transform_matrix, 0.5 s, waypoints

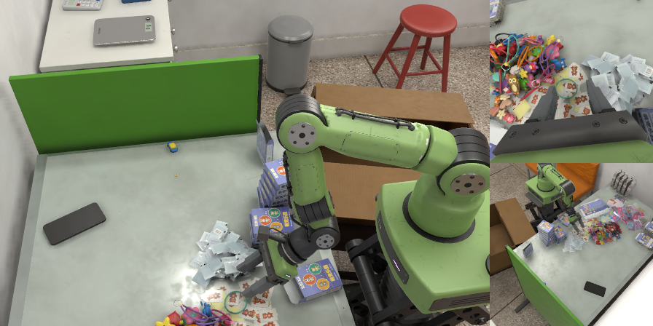R 435 2 817, 73 3 -69, 4 -100 1, 56. Camera 544 588 1836, -12 -68 -73, -99 16 1
matrix: 0.687 0.042 0.725 0.435 0.033 -0.999 0.026 0.002 0.726 0.006 -0.688 0.817; gripper: 0.056

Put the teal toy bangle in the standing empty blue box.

matrix: 0.667 0.066 0.742 0.461 0.043 -0.998 0.050 -0.006 0.743 -0.002 -0.669 0.779; gripper: 0.016
